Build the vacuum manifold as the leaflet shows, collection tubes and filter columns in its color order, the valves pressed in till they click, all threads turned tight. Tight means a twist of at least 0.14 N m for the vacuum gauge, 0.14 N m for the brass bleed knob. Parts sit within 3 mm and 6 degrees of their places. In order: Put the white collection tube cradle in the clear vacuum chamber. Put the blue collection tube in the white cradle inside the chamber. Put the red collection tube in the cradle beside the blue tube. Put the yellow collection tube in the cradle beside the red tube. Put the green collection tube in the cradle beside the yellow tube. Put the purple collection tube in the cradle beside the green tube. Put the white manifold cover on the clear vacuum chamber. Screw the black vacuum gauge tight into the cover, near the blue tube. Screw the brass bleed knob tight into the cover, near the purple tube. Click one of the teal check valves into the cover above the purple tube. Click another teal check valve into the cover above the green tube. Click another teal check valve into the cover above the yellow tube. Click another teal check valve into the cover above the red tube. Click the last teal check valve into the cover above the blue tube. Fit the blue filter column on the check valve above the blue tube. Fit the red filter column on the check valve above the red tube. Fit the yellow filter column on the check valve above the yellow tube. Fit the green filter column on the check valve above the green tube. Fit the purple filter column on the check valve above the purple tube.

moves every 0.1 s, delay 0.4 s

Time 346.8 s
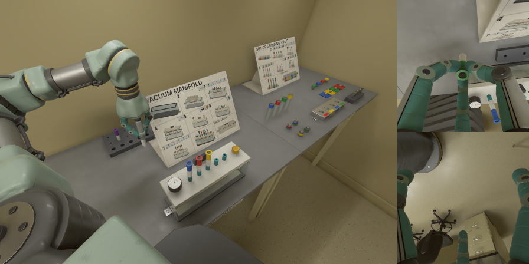C543 R637538229501600500589500454142t500416645i573542646m428542646e626511167 L459595356500600501556499583009t500512646i511494646m489493646e396548327 E535542

L562481491t500490495i488507493m512507493
L562482492
L562483492
L561487493
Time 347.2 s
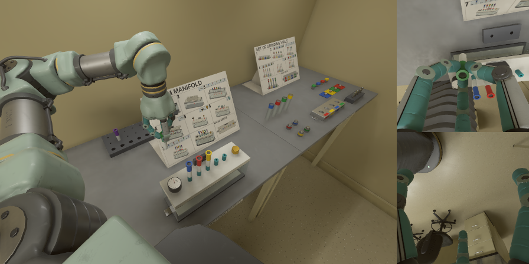C543 R636539229500600500589500454142t500416645i573542646m428542646e626511167 L480589347500600500556500583009t500512646i511494646m488493646e411541339 E535542

L554504494
L544523495
L526535496
L511534498
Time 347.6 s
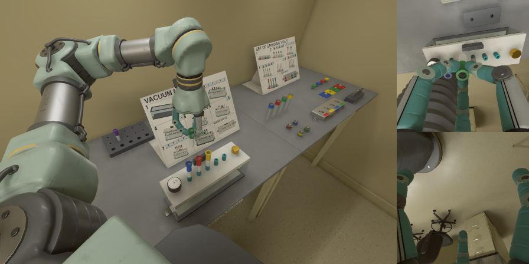C543 R636539229500600500589500454142t500416645i573542646m428542646e626511167 L502582344500600500556500583009t500512646i511494646m488494646e433536349 E535542

L501522500
hold
hold
L498499499
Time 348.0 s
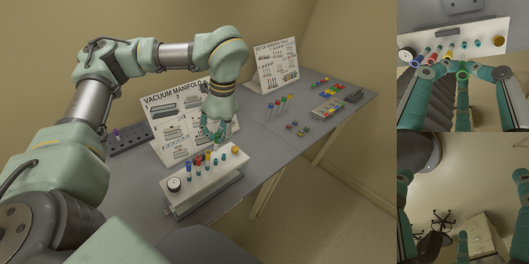C543 R636539229500600500589500454142t500416645i573542646m428542646e626511167 L519588343499600500556501583009t500512646i511494646m488494646e450538353 E535542

hold
hold
hold
hold
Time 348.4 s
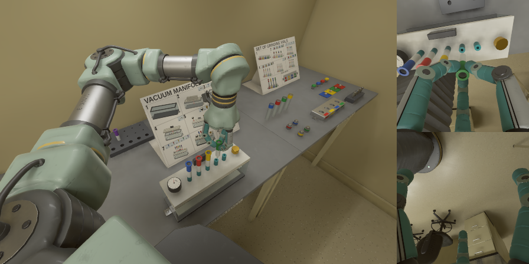C543 R636539229500600500589500454142t500416645i573542646m428542646e626511166 L520594342500600500556500583009t500512646i511494646m488494646e451542354 E535542

hold
hold
L498499500
hold
hold
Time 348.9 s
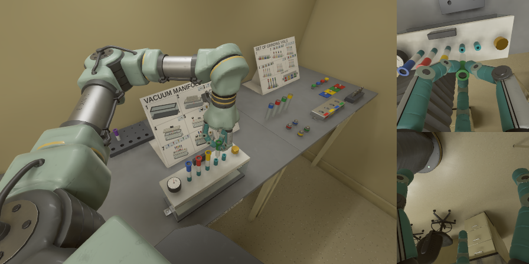C543 R636539229500600500589500454142t500416645i573542646m428542646e626511166 L520594343500600500556500583009t500512646i511494646m488494646e450542354 E535542

hold
L498504500500500501500
L498508501
L498510501
L498508500
L498508499501500500500
L499507499
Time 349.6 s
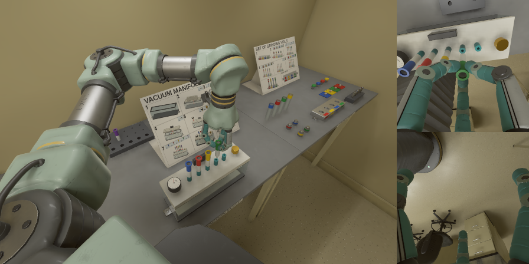C543 R636539229500600500589500454142t500416645i573542646m428542646e626511166 L519595343500600500556500583009t500512646i511494646m488494646e450542354 E535542

L499507500
L499506500
Li488508492m512506494
hold
